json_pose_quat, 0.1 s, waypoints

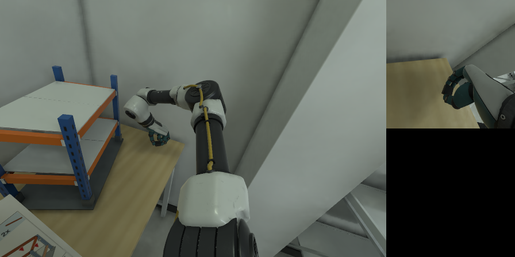R 332 -661 69, 0 0 -100, -78 -63 0, 22, tips 15 27 124, 24 63 125, 6 64 125, -9 39 59, -21 38 54. Base. Head -76 29. Camera 113 -94 555, 10 -84 -53, -95 -24 19
{"arm": {"position": [0.332, -0.661, 0.069], "rotation": [0.000, 0.902, -0.432, -0.003], "gripper": 0.022, "thumb": [0.015, 0.027, 0.124], "index": [0.024, 0.063, 0.125], "middle": [0.006, 0.064, 0.125], "ring": [-0.009, 0.039, 0.059], "little": [-0.021, 0.038, 0.054]}, "base": [0.000, 0.000, 0.000], "head": [-1.334, 0.513]}

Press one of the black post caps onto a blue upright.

{"arm": {"rotation": [-0.002, 0.900, -0.436, 0.001], "gripper": 0.007, "thumb": [0.017, 0.048, 0.118], "index": [0.022, 0.054, 0.123], "middle": [0.006, 0.054, 0.121], "ring": [-0.010, 0.040, 0.059], "little": [-0.020, 0.039, 0.054]}, "head": [-1.324, 0.522]}
